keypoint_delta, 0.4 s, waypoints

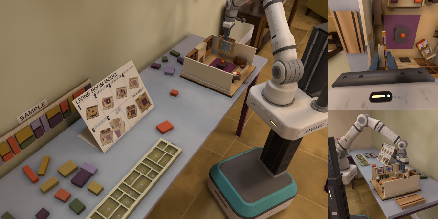R 425 927 1709, 0 100 -1, -50 -1 -87, 20. Base. Camera 1102, 1 68 73, 100 -1 0

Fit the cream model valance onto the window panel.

R517516548501499497501500507 B500500500
